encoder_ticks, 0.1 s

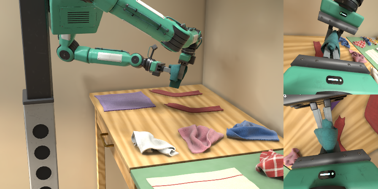R joints 58 -3 -78 58 69 -84 -89, 571 122 320, -20 11 -97, 54 84 -2, 16. L joints -6 26 -26 104 39 -10 -8, 549 132 339, 82 -53 -21, -49 -85 20, 6. Torso joints 885. Base. Camera -136 -1748 846, 25 92 -30, 97 -26 0
2704,2014,1160,2708,2833,1090,1033,16,1980,2340,1753,3236,2496,1934,1953,6,885,0,0,2048

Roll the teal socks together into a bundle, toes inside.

2704,2012,1160,2707,2833,1089,1034,14,1983,2340,1751,3234,2497,1935,1952,5,885,0,0,2048
